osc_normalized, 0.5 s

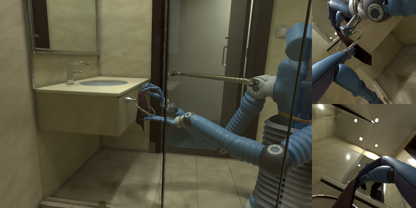R 638 -721 763, 93 -35 11, -10 4 99, 1, tips 13 31 144, 24 45 143, 6 48 144, -11 63 138. L 596 -592 522, 24 -48 -84, -38 75 -54, 116, tips 15 27 139, 27 -170 99, 4 -172 118, -18 -163 112. Camera 1355 408 976, -57 -79 -21, -81 58 2

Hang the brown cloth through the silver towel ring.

[-0.007, -0.015, -0.096, 0.063, 0.185, 0.027, 1.00, 0.000, 0.000, 0.000, 0.000, 0.000, 0.000, 0.000, 0.000, 0.000, 0.000, 0.000, 0.000, 0.015, -0.012, -0.045, -0.004, -0.010, -0.001, -1.00, 0.000, 0.000, 0.000, 0.022, 0.085, 0.106, 0.000, 0.000, 0.000, 0.000, 0.000, 0.000]
